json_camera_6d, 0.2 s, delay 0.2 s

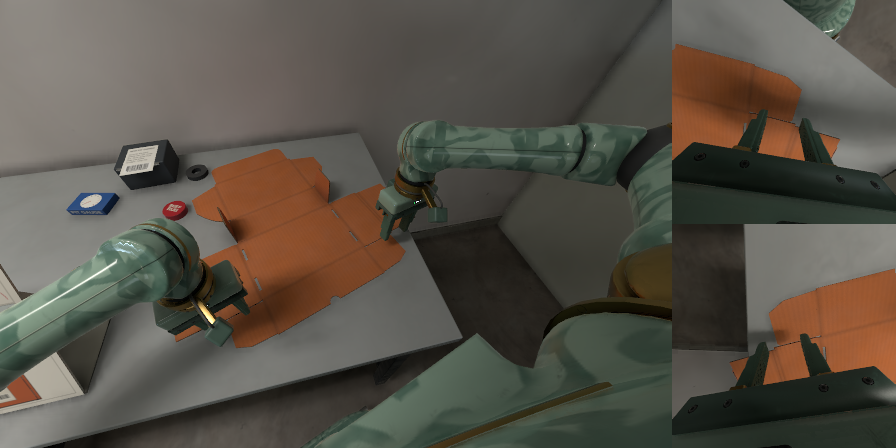R 130 13 577, -8 66 75, -85 35 -40, 45. L -187 162 456, 8 59 80, -85 46 -26, 45. Base. Camera 502, 0 -63 -77
{"right": {"position": [0.130, 0.013, 0.577], "rotation": [0.522, 0.665, -0.534, -0.849, 0.346, -0.399], "gripper": 0.045}, "left": {"position": [-0.187, 0.162, 0.456], "rotation": [0.524, 0.660, -0.537, -0.848, 0.463, -0.259], "gripper": 0.045}, "base": [0.000, 0.000, 0.000]}

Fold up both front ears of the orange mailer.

{"right": {"position": [0.137, 0.019, 0.574], "rotation": [0.524, 0.660, -0.538, -0.848, 0.346, -0.401], "gripper": 0.045}, "left": {"position": [-0.186, 0.171, 0.450], "rotation": [0.524, 0.655, -0.544, -0.848, 0.461, -0.262], "gripper": 0.045}, "base": [0.000, 0.000, 0.000]}
